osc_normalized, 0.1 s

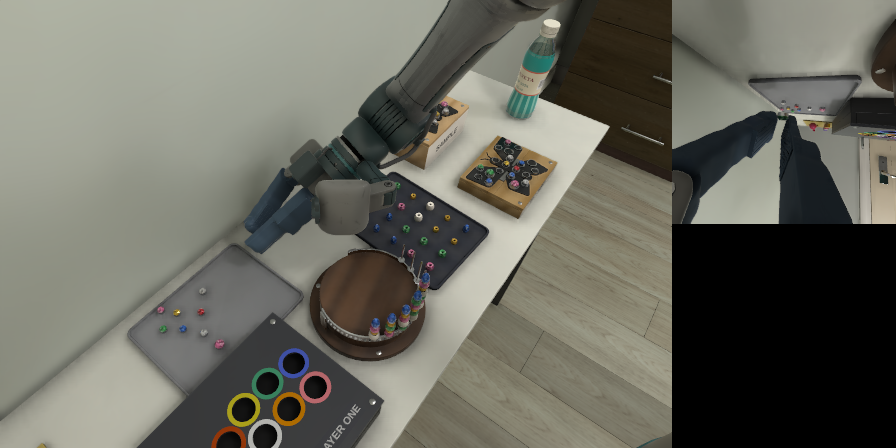R 654 -154 68, 52 68 -51, -74 66 13, 11. Base. Camera 410 145 565, 25 -58 -78, -92 -39 0

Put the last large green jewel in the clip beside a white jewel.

[-0.084, -0.110, 0.017, -0.004, 0.001, -0.092, 0.82, 0.000, 0.000, 0.000]
